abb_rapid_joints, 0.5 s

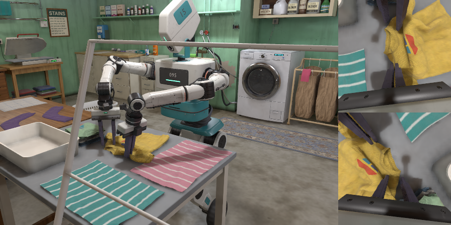R joints 106 5 -122 58 -59 72 -3, 583 -54 26, 4 4 -100, 72 -69 0, 42. L joints 93 20 -99 56 -71 76 -57, 601 102 17, 0 -26 -96, -100 1 0, 5. Torso joints 214. Base. Camera 1339 941 553, -74 -60 -30, -63 78 -1
T_ROB_R: MoveAbsJ [105.8,5.4,-121.6,57.8,-59.5,71.8,-2.5], vmax, fine, tool0;
T_ROB_R: g_MoveTo 42.0;
T_ROB_L: MoveAbsJ [92.8,19.9,-98.9,56.0,-70.5,76.4,-57.3], vmax, fine, tool0;
T_ROB_L: g_MoveTo 5.1;
Set_torso [214.1];
Set_base [0.0,0.0,0.0];

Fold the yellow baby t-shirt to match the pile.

T_ROB_R: MoveAbsJ [105.2,5.4,-121.7,57.6,-59.8,71.2,-2.7], vmax, fine, tool0;
T_ROB_L: MoveAbsJ [92.5,19.8,-99.0,55.9,-70.7,76.1,-57.5], vmax, fine, tool0;
T_ROB_L: g_MoveTo 7.0;
Set_base [-0.1,0.0,0.0];
